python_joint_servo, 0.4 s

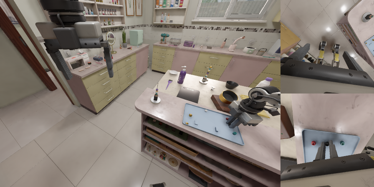R joints 101 88 -121 93 -91 70 -74, 350 -518 753, 0 0 -100, -98 19 0, 13. L joints 128 32 -98 98 -57 98 -114, 388 110 1065, 0 0 -100, 0 -100 0, 110. Torso joints 311. Base. Camera 125 -9 1195, 77 -8 -64, -11 -99 0
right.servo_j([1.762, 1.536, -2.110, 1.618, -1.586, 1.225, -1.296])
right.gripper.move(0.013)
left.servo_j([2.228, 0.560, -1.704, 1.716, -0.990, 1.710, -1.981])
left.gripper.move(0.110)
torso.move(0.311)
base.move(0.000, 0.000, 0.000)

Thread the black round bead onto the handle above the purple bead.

right.servo_j([1.783, 1.551, -2.080, 1.637, -1.592, 1.276, -1.291])
right.gripper.move(0.009)
